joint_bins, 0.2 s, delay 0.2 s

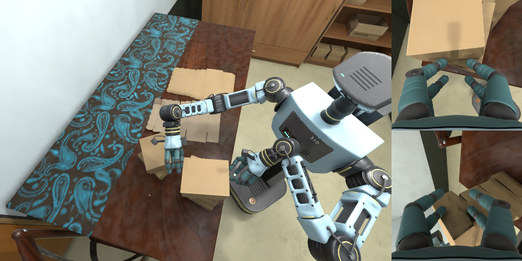R joints 54 30 -19 79 -97 85 -32, 618 -156 277, 32 76 -57, -38 -44 -81, 44, tips 19 -30 131, 19 30 131, -19 30 131, -19 -30 131. L joints 88 20 -73 125 57 -103 147, 424 -16 279, 63 -13 -77, -53 -80 -29, 32, tips 19 24 131, 19 -24 131, -19 -24 131, -19 24 131. Torso joints 664. Camera 669 71 961, -26 -43 -86, -87 49 2

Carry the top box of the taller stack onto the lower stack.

129 128 128 129 128 128 129 100 128 128 128 128 128 128 128 128 128 128 128 128 129 127 129 126 128 128 127 73 128 128 128 128 128 128 128 128 128 128 128 128 128
